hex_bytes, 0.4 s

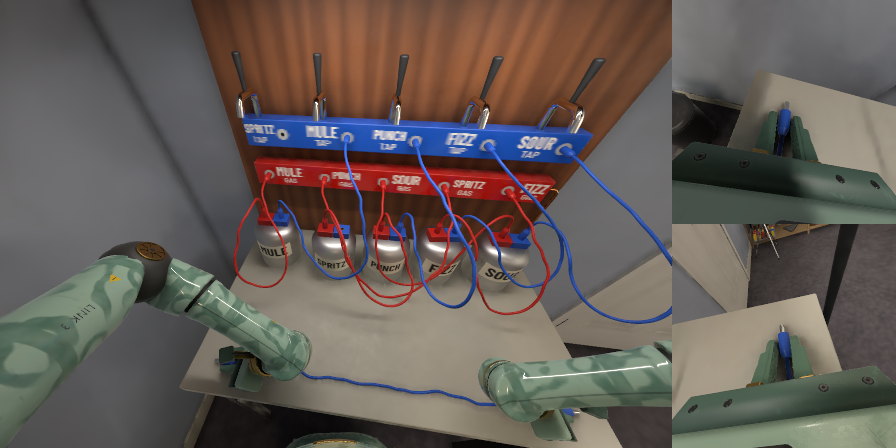R 467 601 69, 79 60 -7, -9 0 -100, 19. L -252 600 157, -79 61 9, 11 -2 99, 20. Base. Camera 616, 0 69 72, 100 0 0

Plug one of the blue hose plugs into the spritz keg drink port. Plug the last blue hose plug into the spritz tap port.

8057FB801800800800FED80080080080A7FB800FF2800800800
